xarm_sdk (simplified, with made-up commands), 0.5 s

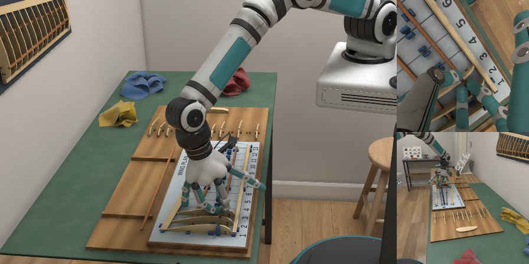R 315 558 61, -24 -12 -96, -22 97 -6, 12, tips 0 -15 147, 100 -33 140, 9 11 146, -9 10 146, -95 -31 142. Base. Camera -86 1622 840, 34 -82 -46, -93 -36 -5
arm.set_servo_cartesian([314.8, 557.7, 60.6, -176.2, -15.3, -168.2])
arm.set_gripper_position(66)
arm.move_thumb(0.0, -14.7, 146.9)
arm.move_index(99.5, -32.5, 139.8)
arm.move_middle(9.1, 10.6, 146.2)
arm.move_ring(-9.1, 10.5, 146.3)
arm.move_little(-94.7, -30.7, 142.3)
base.move(0.0, 0.0, 0.0)

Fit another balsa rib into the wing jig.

arm.set_servo_cartesian([315.2, 557.3, 71.4, -176.2, -15.3, -168.2])
arm.set_gripper_position(65)
arm.move_thumb(0.0, -14.8, 146.5)
arm.move_index(112.9, -36.3, 129.6)
arm.move_middle(8.2, 11.3, 146.1)
arm.move_ring(-8.1, 11.4, 146.3)
arm.move_little(-111.5, -36.6, 130.0)
base.move(-0.1, 0.0, 0.0)
